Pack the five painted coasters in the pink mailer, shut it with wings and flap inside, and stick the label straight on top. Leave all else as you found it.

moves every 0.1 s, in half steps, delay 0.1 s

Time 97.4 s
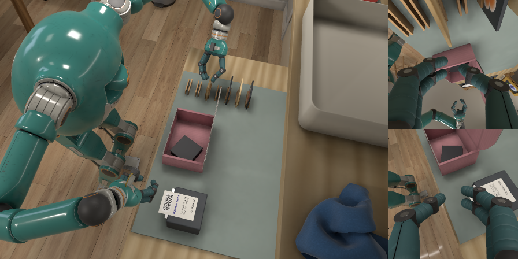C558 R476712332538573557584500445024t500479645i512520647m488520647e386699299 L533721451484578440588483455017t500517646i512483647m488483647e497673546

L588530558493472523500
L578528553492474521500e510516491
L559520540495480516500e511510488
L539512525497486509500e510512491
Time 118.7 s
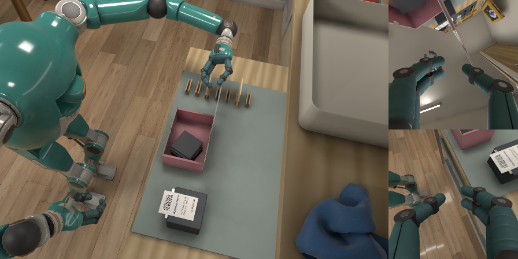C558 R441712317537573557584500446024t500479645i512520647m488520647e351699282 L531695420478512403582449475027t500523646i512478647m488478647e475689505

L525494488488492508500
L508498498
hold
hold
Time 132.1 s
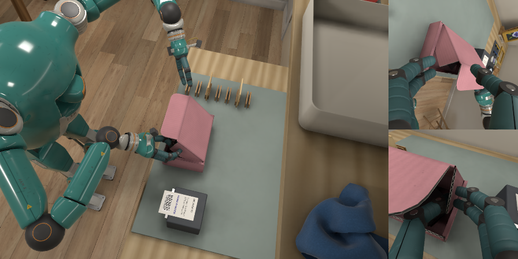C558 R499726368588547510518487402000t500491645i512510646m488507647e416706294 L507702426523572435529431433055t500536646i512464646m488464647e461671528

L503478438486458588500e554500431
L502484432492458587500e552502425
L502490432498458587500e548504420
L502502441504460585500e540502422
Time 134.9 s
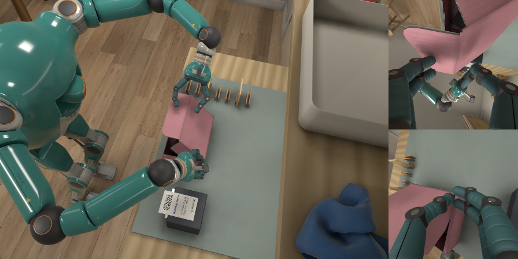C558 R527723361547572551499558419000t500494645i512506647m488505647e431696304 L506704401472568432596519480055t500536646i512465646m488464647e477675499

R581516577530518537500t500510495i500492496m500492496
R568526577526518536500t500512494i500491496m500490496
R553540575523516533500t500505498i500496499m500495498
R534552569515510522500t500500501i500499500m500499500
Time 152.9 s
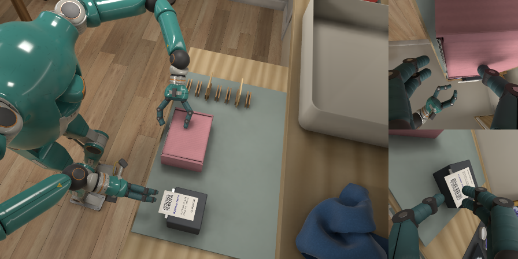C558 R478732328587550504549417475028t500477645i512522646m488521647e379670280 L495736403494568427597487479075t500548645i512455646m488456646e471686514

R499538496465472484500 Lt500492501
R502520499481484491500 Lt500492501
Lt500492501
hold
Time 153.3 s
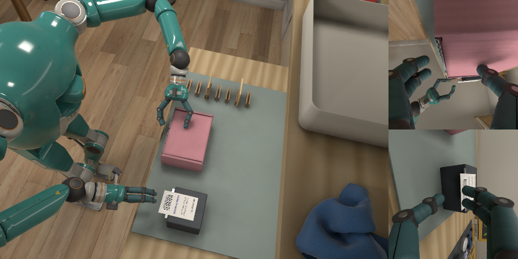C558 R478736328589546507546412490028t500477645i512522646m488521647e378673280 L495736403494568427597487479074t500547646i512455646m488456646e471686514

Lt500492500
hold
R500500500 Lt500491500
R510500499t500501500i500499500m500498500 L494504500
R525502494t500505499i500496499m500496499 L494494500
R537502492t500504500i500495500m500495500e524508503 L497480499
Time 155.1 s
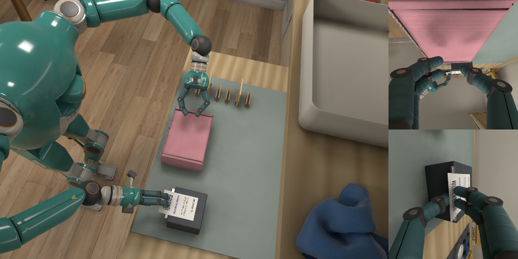C558 R490734326589546506546412490000t500491646i512507647m488509647e385676280 L515719406490569428597491478024t500520645i512479646m488479646e474682507

R500486500t500502499i500499499m500496499 L533486504502498499500i500499500m500499500
R500480500499500498500t500507497i500497498m500493498 L522490503t500496499i500502500m500502500
R502470499499500496500t500511495i500495497m500491497 Lt500501500i500503500
R502454499501500496500t500511495i500494497m500491497 Lt500497499
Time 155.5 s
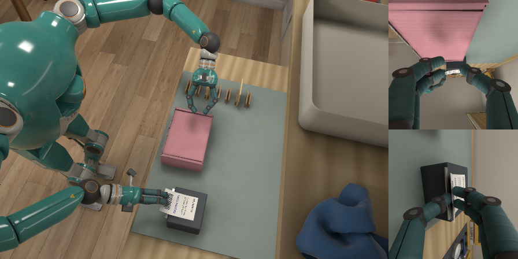C558 R490730326589545506545411490000t500492645i512506646m488506646e384674280 L519717406491569429597491479021t500518645i512480646m488480646e475681505

R503438501500500494500i500493497 L500500500t500494498i500505499m500505499
R504436513498500492500t500509496 Lt500501500i500501500m500500501
R507446536498498494500
R509464562499498496500
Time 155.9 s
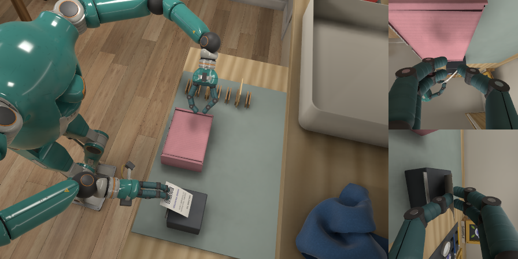C558 R491717329591541506541409491000t500492645i512506646m488505646e383670281 L519717406491569429597491479018t500517645i512482646m488482647e475681505

R513484586499500496500e569530505 Lt500502501
R513496601e593540515
R513498607499500498500
R513500607499500498500
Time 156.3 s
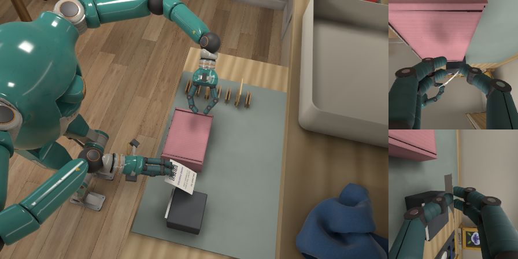C558 R494715349592539506540409492000t500492645i512506646m488505646e401678284 L519717406491569429597491479021t500519645i512482646m488481647e476681505

R513500607
R513500607501500497500e608546564
R513500607499500496500e606538576
R512500605e596534583
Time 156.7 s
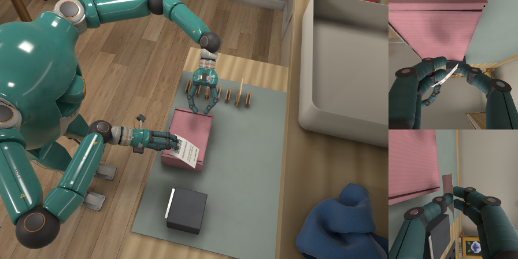C558 R497715373593537506538408492000t500492645i512506646m488505646e425688297 L519717406491569429597491479021t500519645i512482646m488481647e475681505

R511502601499500498500e584532587 L500502500
R508500586e566522576
R505502561e545512555
R505500534e523506533
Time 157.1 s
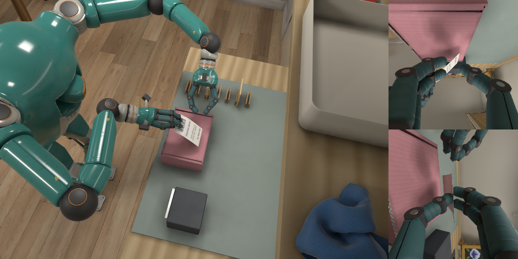C558 R499715391593536506537407492000t500492645i512506646m488505646e439693313 L519718406491569429597491479021t500519645i512482646m488481647e475681505

R502500514
hold
hold
hold
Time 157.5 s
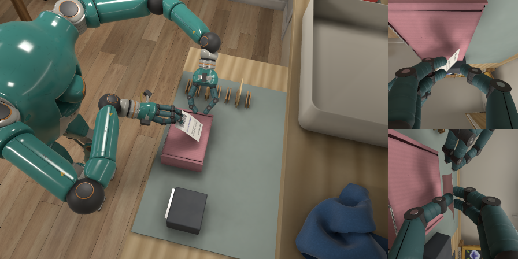C558 R500715393593536506537407492000t500492645i512506646m488505646e441693315 L519717406491569429597491479021t500519645i512482646m488481647e475681505

R500512500502500506500 L501508485
R502526499504500511500 L503516470
R502534499502500514500 L503520463
R502532499502500514500 L503520463
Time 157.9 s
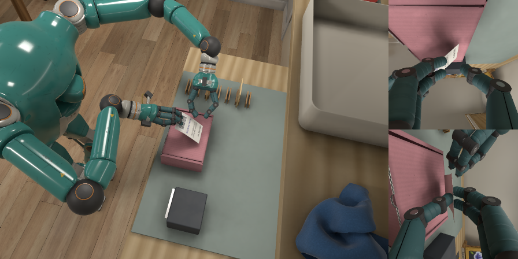C558 R500721393590544507544411491000t500492645i512506646m488505646e440695314 L519721400491569429597491479021t500519645i512482646m488481647e477683500

R501530502502498514500 L503520463
R500530500504498511500 L504520465
R499528498504500511500e497504499 L502520466
R498526501502500512500 L502520468
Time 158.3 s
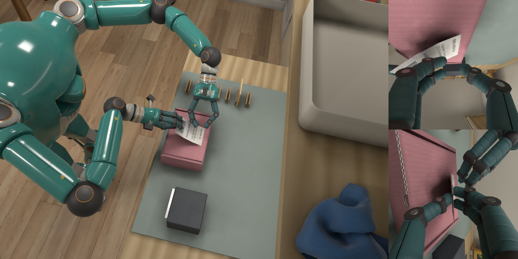C558 R500726393586551508551415489000t500492645i512506646m488505646e439697314 L520725394491569429597492479021t500519645i512482646m488481647e479685494

R496522501501500510500i500494497m500492496 L502522474
R496522501502500508500 L502526480
R498512501501500504500 L502532487
L503534495
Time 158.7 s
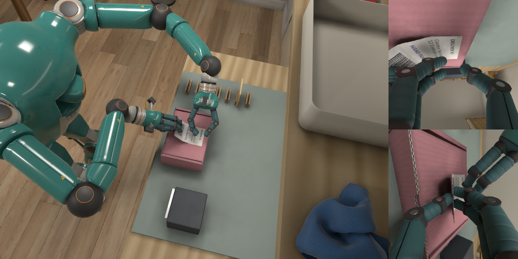C558 R499731393583555509556418488000t500492645i512506646m488505646e439698314 L520730389491569429597491479021t500519645i512482646m488481647e479688489

L500526500
L501522502i500499501
R500502500
Li500497502
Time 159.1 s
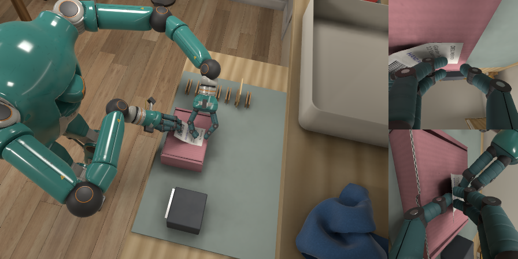C558 R499731393583555509556418488000t500492645i512506645m488505646e439698314 L520731389491569428597492479020t500519645i512483645m488481647e479689489

Li500497503
hold
Rt500506497i500496498m500494497 Li500496504
Rt500502499i500499499m500498499
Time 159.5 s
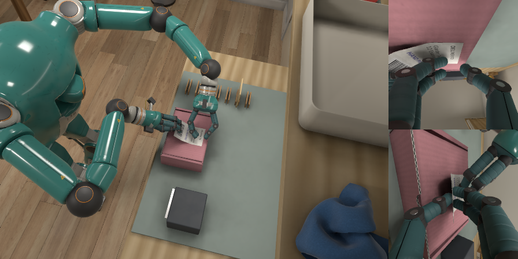C558 R499731393583555509556418488000t500492645i512506645m488505646e439698314 L520731389490569428597492479020t500519645i512483645m488481647e479689489

Rt500499500i500501500m500501500 Li500495504
Rt500498500i500502500m500502500
Rt500497500i500504500m500503500 Li500494503
Rt500496500i500505500m500504500
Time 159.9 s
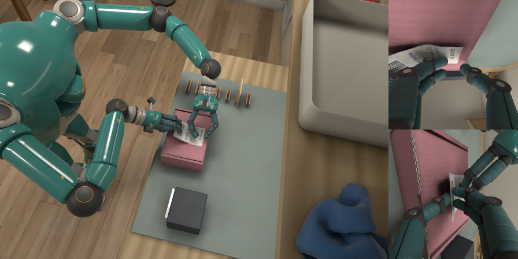C558 R499731393583555509556418488002t500489645i512509645m488508646e439698314 L520731389491569428597492479020t500519645i512483646m488481647e479689489

Rt500494500i500505501m500507500 Li500493503
Rt500494500i500504501
Rt500495500i500503501 Li500493503
Rt500497500
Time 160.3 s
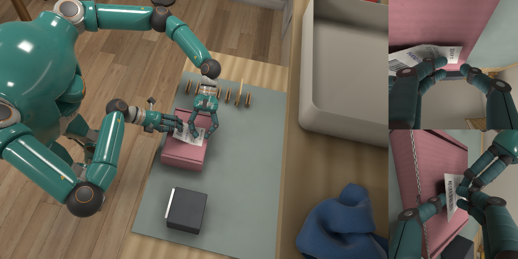C558 R499731393583555509556418488014t500482645i512513646m488514646e439698314 L520731389491569428597492479020t500519645i512483646m488481647e479689489

Li500492503
Ri500501500
hold
R498500501t500501500
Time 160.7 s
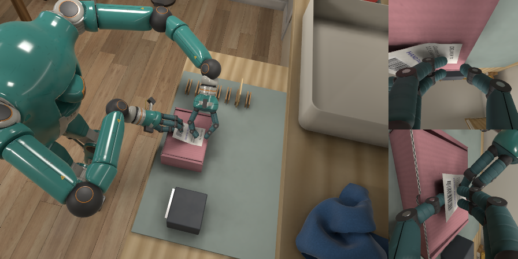C558 R499730393583555509556418488016t500481646i512514646m488514646e439698314 L520731389491569428597492479020t500519645i512483646m488481647e479689489

Li500492504
R496500501t500502499
R494498502 Li500491504
R492500502t500502499
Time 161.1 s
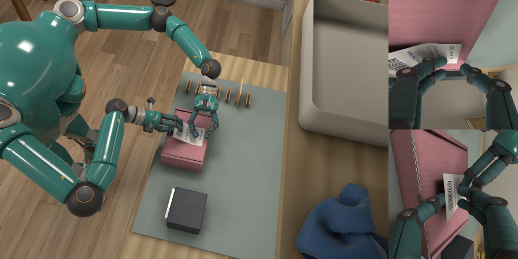C558 R499730393583555508556418488015t500482646i512514646m488514646e439698314 L521731389491569428598492479021t500519645i512482647m488481647e479689489

R492500502
R490500503t500503499 Li500491503
R490498501
R490498501
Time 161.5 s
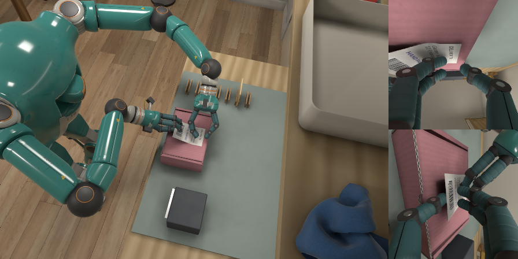C558 R498730393583555508556418488013t500484646i512514646m488514646e439698314 L521731389491569428598492479021t500519645i512482647m488481647e479689489

R489498504
R489498504
R489498504
R490500503
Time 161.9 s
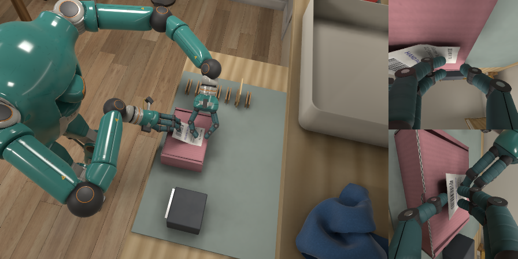C558 R497730393583555508556418488013t500484646i512514646m488514646e439699314 L520731389491569428598492479022t500519645i512480647m488481647e479689489

R490500503
Rt500501500
Li500493503
Rt500499500 Li500493503
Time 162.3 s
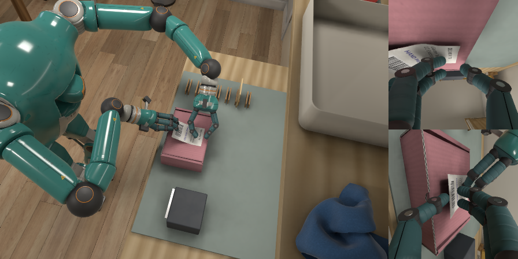C558 R495730394583555509556418488012t500485645i512514646m488514646e439699314 L520731389491569428598492479021t500519645i512480647m488481647e479689489

Rt500499500 Li500494503
hold
hold
R504502499
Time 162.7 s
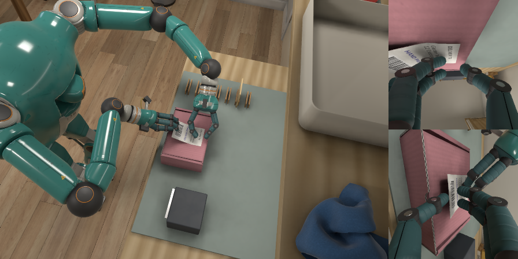C558 R495730394583555509556418488013t500484645i512514646m488514646e439699314 L520731389491569428598492479021t500519645i512481647m488481647e479689489

R506502498 Li500494503
hold
hold
Li500495503
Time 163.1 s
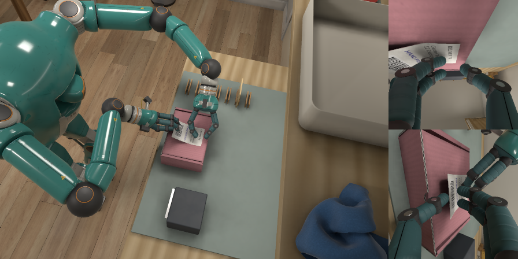C558 R496730394583555509556418488013t500484645i512514646m488514646e439699314 L520731389491569428598492479021t500519645i512481647m488481647e479689489

hold
R496500501t500496500i500504500m500504500
R484498503e503494503
R476492497501500502500t500492500i500509500m500509500
R477486482501500504500t500489500i500511500m500512500 L501520502
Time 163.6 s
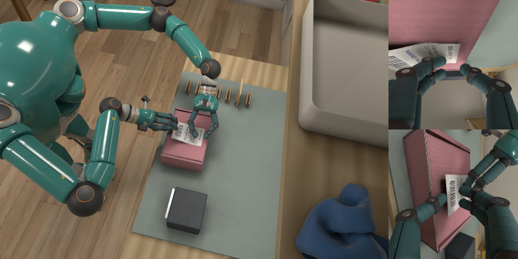C558 R492729394583556509556418488025t500478645i512520646m488520646e439698314 L520731389490569428597492479021t500519645i512481647m488481647e479689489

R480480462501500508500 L499512503
R484474444501500510500i500506500 L494498502i500495502
R486470435501500510500e453454437 L483492505
R485470433502500512500e447448437 L468488506
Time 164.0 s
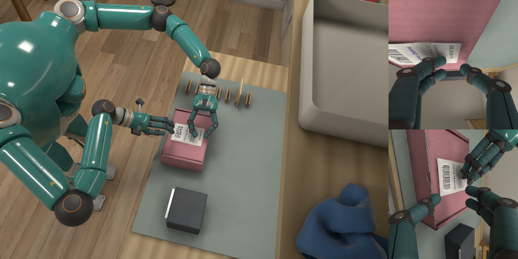C558 R488724383579560509561422487040t500471645i512528646m488528646e432691304 L519730389491569429597492479023t500519645i512478649m488481647e479688491

R485468431504500511500e437448440 L464492507i500502499
R486468431503500510500 L468504506i500504498
R487470426501500508500 L478512505
R487472425501500508500 L487520504
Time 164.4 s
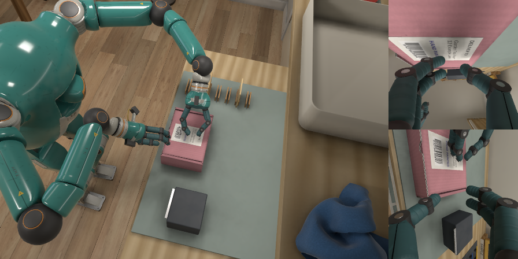C558 R485717368575566510567427486040t500471645i512528646m488528646e417680291 L512730391491569429597491479022t500519645i512480647m488481647e478687496

R486472423502500506500 L494518502
R486472423502500506500
R488472422500500506500 L497504503
R488472424500500506500 L495494504
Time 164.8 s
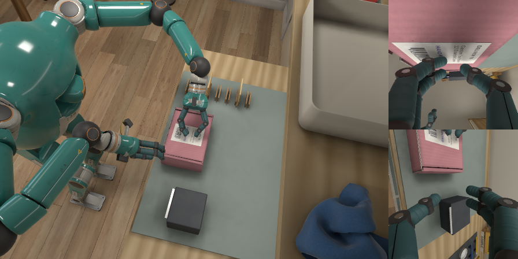C558 R481711351572569511570430485040t500471645i512528646m488528646e397670283 L511731391491569428597491479020t500519645i512483646m488481647e478688497

R490476436502500506500 L483488505e498484513
R490480449 L468488506e494482521
R494488466 L463496508e493488523
R498494486 L468504506498500501500e493496519
